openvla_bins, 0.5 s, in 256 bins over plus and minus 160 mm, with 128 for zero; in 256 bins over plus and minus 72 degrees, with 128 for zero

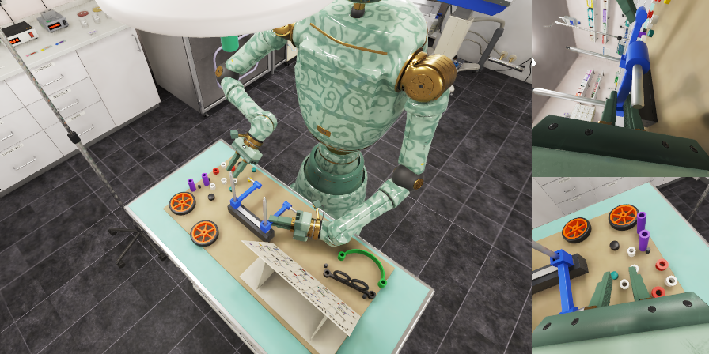R -122 -22 1141, -56 78 29, -60 -62 51, 31. L 22 143 1014, -97 -17 15, 1 63 78, 13. Base. Camera 958, -2 -62 -78

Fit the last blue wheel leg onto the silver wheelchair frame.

128 128 128 128 128 128 71 128 130 129 128 128 128 55 128 128 128
